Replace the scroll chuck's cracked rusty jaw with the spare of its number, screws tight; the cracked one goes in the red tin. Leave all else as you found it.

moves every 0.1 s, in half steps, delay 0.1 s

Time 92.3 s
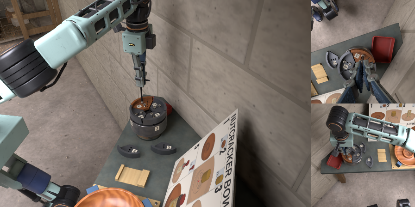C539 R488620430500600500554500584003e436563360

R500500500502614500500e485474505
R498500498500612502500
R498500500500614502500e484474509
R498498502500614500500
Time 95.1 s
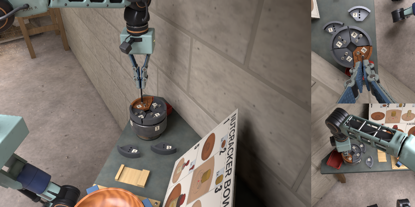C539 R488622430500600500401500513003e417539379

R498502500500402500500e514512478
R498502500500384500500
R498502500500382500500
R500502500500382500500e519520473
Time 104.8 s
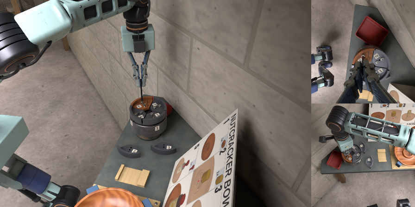C539 R488620430500600500600500503003e430553364

R500500500502616500500
R498498502500612500500e480476519
R498498502500614502500
R500500500502614500500
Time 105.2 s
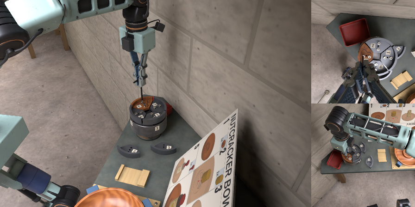C539 R488620430500600500567500426003e426548367

R500500500500614500500e482478519
R500500502500614500500
R502500502500612500500
R500498500500612500500e484486521
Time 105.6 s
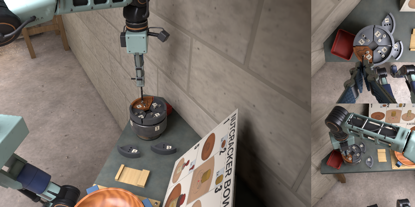C539 R488620430500600500476500403003e421542374

R500498500502614500500
R502500500502614500500
R500500502500614500500
R500500502500614500500e488488520
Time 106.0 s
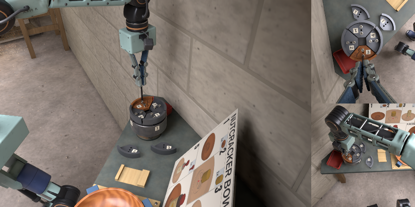C539 R488620430500600500411500454003e417539379

R502500500500608500500
R502500498500574500500
R500502500500538500500
R498504500500516500500
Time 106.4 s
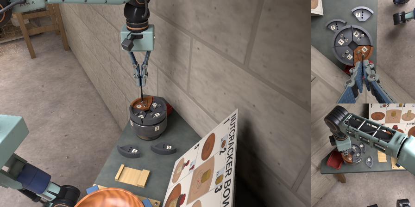C539 R488620430500600500401500510003e416538381

R500506500
R500508500
R500510500
hold
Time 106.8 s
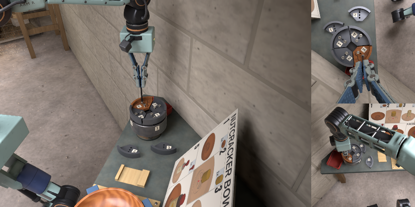C539 R488621430500600500401500512003e416538382

R500502500
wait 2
R500502500500452500500
R500502500500402500500e514512478
R500502500500384500500
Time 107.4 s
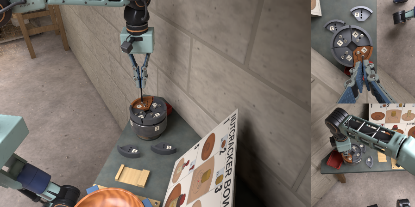C539 R488622430500600500400500498003e416538381

R500502500502382500500
R500502500502384500500e517516473
R500502500500384500500
R500502500500382500500
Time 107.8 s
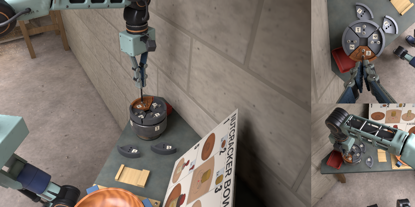C539 R488622430500600500447500415003e420542375

R500502500502384500500e519520471
R502502500502384500500
R502502500502382500500e521524473
R502502500500382498500
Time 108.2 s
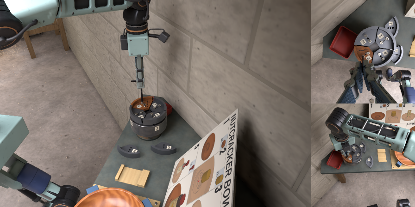C539 R488622430500600500521500402003e423545371

R502502500502384498500e521526475
R502502500502382500500
R502502500502382500500e522530480
R502502502500382498500
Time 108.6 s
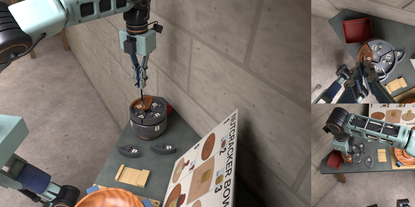C539 R488622429500600500594500466003e429552365

R502502502500384498500e521530483
R502502502502382500500
R502502502502386500500
R502502502502384500500e521532487
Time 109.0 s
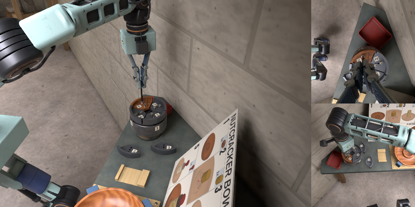C539 R488621430500600499591500541003e432557363

R502502502500382500500
R502502502502382500500e518532489
R500502502502382500500
R500502502502382500500e518532493
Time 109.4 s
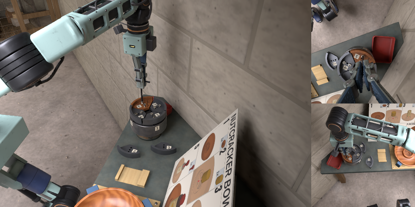C539 R488621430500600500515500599003e436564360

R500500502500392498500
R500492502500440500500
R500484502500486500500
R500486500500504500500
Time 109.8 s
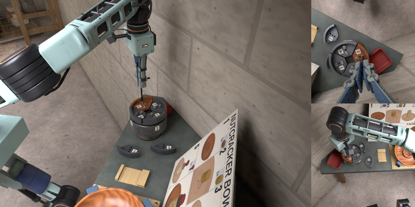C539 R489620430500600500456500590003e438567360

hold
hold
hold
R496498489500532500500e496496491
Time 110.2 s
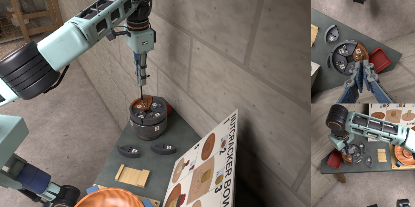C539 R489619430500600500458500591003e438566360

R494496479500566500500e487486481
R492496474500576500500e481478480
R492496476500578502500e481476482
R494496477500578502500e480476484
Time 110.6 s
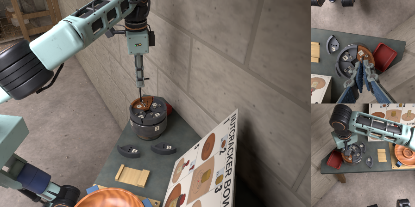C539 R487619426500600500496500600003e435564357

R492498476500578500500e479476484
R492500476500578500500e475476483
R492500474500578500500e476474486
R492500474500578502500e476474488
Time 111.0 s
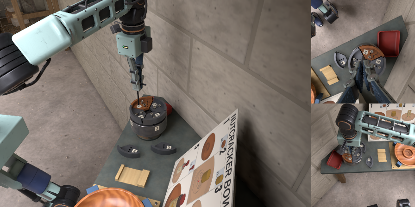C539 R486618421500600500559500581003e429557353

R492500476500576500500e475474489
R494502477500574500500e475476491
R496502479500568500500e477478494
R496504487500544502500
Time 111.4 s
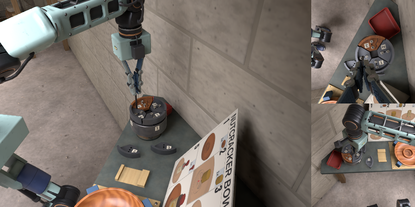C539 R484619415500600500593500536003e423551351

R497504495500518500500
R500504500500506500500
R500502500
hold
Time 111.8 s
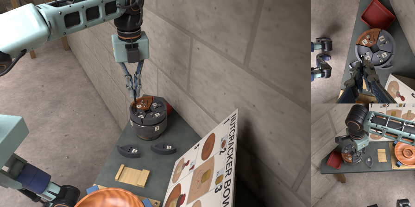C539 R484619414500600500598500522003e423551351

hold
hold
R500506498
R498510498
R498512498
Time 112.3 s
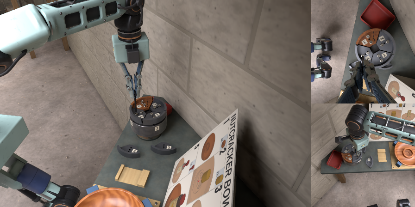C539 R484620414500600500598500522003e423551350

R500508500
R500508500
R500508500
hold
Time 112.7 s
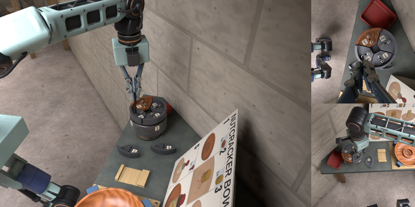C539 R483622414500600500598500522003e423551350

hold
R500502500500500500516
hold
hold
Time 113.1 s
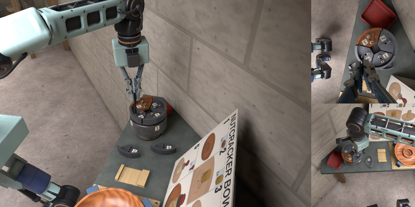C539 R483623414500600500598500522014e423551350

hold
R500494500
R500458500500502498500
R499424504502508498496
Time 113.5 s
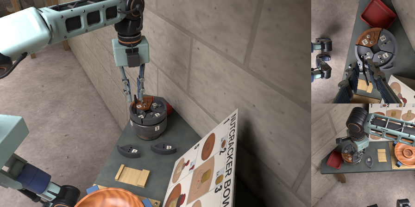C539 R483621414500600500598500522022e423551350

R502436513509524497500e485482505
R505476519514542499500e487490494
R506496521519554497500e480488488
R506498525519556495500e474484487
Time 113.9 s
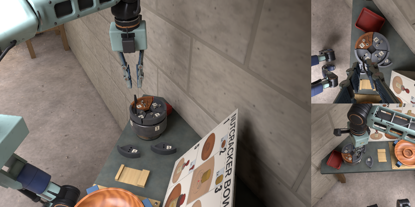C539 R484611417503600508600497499018e419547351

R506500525519556495500
R506500523519556493500
R506500523520556491500
R506498523518556491500
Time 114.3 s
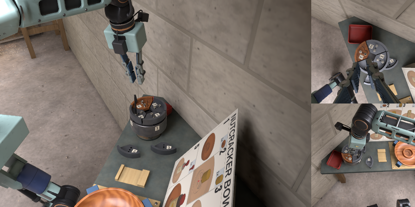C539 R485611422513597518590496457018e413543349

R508500524516558489500
R506500525515556486500e449460525
R504498523513556484500
R506498521513556484500
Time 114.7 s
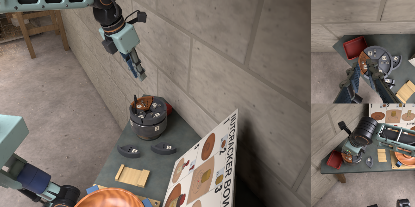C539 R487611427531593520563496422018e403534353

R506498523511556484500
R506500521509556483500
R506502523509554483500
R505508519509550483500
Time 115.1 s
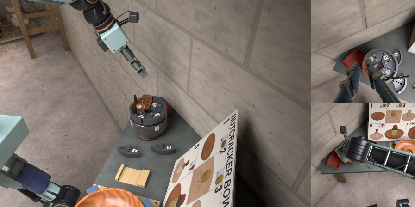C539 R488611432549587510525497403018e391525368

R504526513506532489500
R501542504503514494500
R502554500e526510501
R500558502e531512497
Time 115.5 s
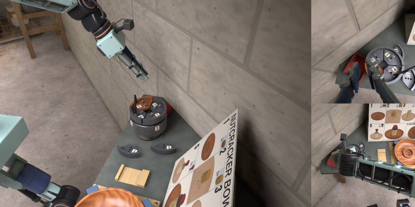C539 R489619435556583503504500400018e392525376

R500560500
R500554500
R500534500
R498512500
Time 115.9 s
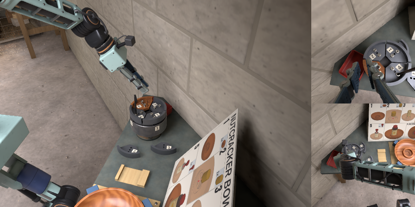C539 R489630434556583503505500400018e397527377

hold
hold
R510516500500502500500
R518532499
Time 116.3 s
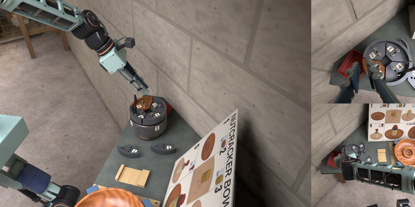C539 R489630434556583503504500400018e398527377

R514538499
R506530499
R500516502
R500506500
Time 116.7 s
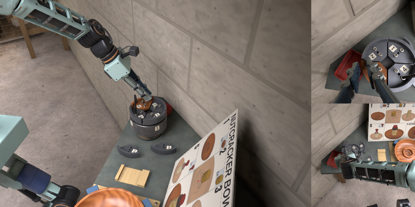C539 R491638434556583502504500400018e404530378

hold
R500500500500500500482
hold
hold
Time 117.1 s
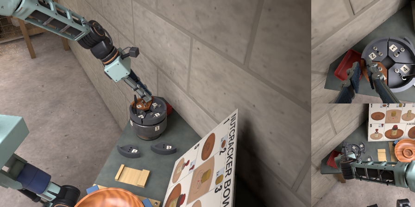C539 R491638434556583502504500400013e404530378

hold
hold
hold
hold
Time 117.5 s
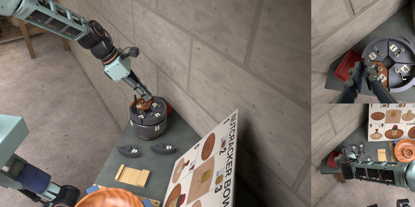C539 R491638434556583502504500400007e404530378

R500496498
R500492498
R500486500
R500484500
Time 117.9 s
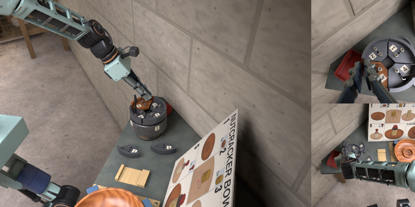C539 R491637434556583502504500400007e403530378

R500488500
R500494500
hold
hold
R498480500
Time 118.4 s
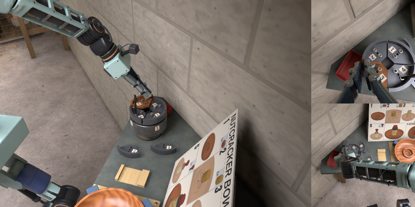C539 R491635434556583502504500400007e402529378

R500462502500502500500
R503462505500508500500
R508478510500516502500
R517490517500528500500e537518521
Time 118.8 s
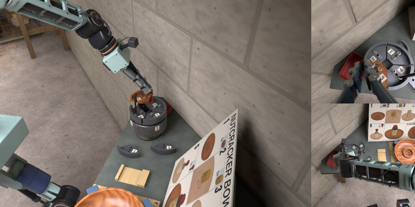C539 R492629435556583500500500400007e401529379

R522494524500540500500
R523498529500544500500
R523500529500546498500
R525502529500548498500
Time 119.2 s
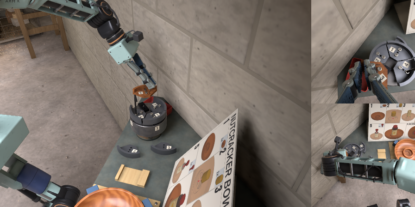C539 R497628440553583484470500405007e413536388

R525504529500548500500
R524506527498544500500
R520512524498540498500
R515526519500530498500
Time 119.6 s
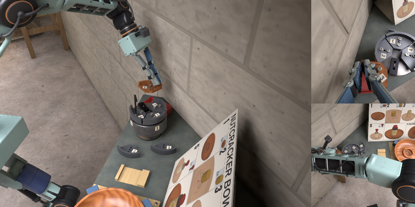C539 R502629446543583465439499421007e423548403

R508538510500516498500
R504548503500506498500e519526509
R502554502
R500552500
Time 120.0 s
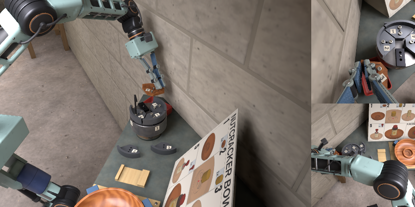C539 R504637448540583460430500429007e427554407

R500542500
R498530500
R500518502
R498506502
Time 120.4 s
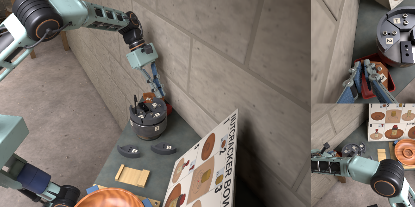C539 R504647448540583461430500429007e429558408

hold
hold
hold
R502514500
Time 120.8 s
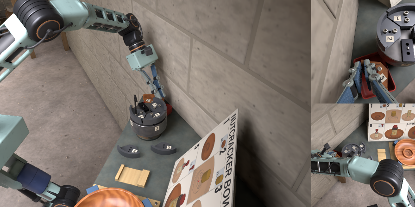C539 R504648448540583461430500428007e429557408

R502532500500502502500
R502542500
R500538500
R500528500
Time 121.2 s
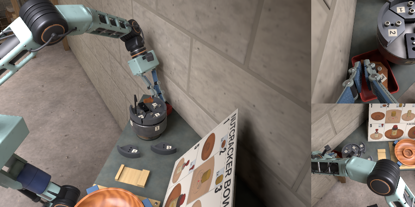C539 R504655448539583460429500429007e431561410

R500520500
R500514500
R500512500500500500510
R498506500500500500506
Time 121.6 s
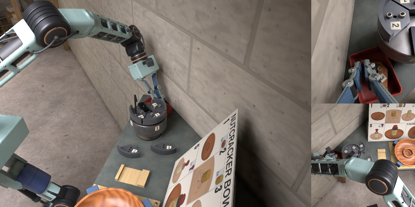C539 R504660448540583460429500429011e432563411

R498502500
hold
hold
hold
R500466500500498500500e497486485
